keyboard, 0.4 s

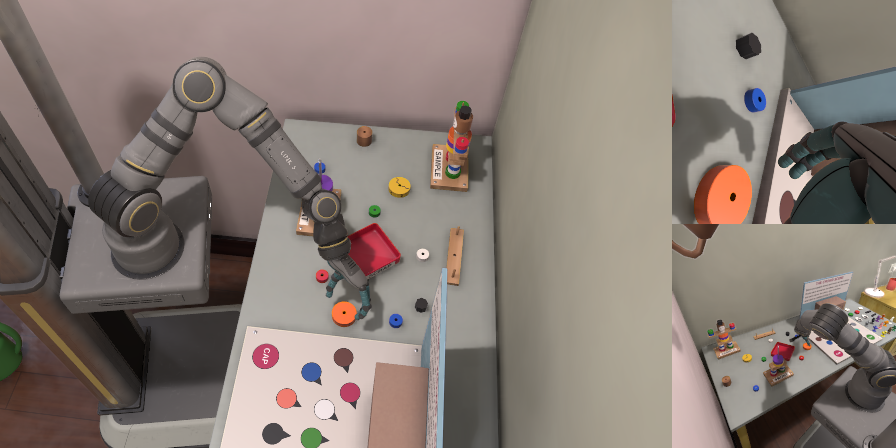R 10 1144 586, -25 90 -35, 81 0 -59, 64, tips 12 1 104, 18 77 105, 3 78 105. Base. Camera 1961, -1 83 56, 100 1 0

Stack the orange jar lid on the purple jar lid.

> f4
